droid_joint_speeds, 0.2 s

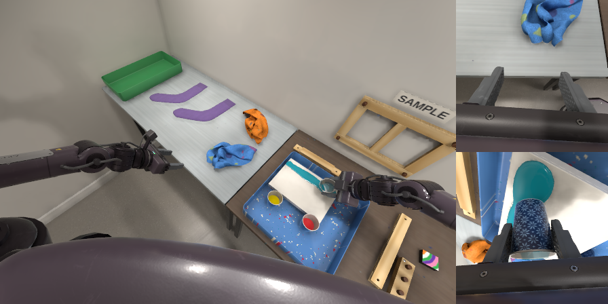R joints 45 72 -79 95 -30 0 17, 490 -313 100, 39 36 -85, -92 14 -36, 48. L joints 57 87 -95 115 -15 -4 69, 458 291 171, 54 -39 -75, -59 -80 0, 72. Torso joints 906. Base. Camera 126 14 766, 56 11 -82, 19 -98 0

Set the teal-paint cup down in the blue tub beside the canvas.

[-0.67, 0.58, 0.09, 0.19, 0.85, 0.54, 1.47, 0.60, 0.00, -0.01, 0.00, -0.01, 0.00, 0.00, 0.00, 0.35, 0.000, 0.000, 0.000, 0.00]
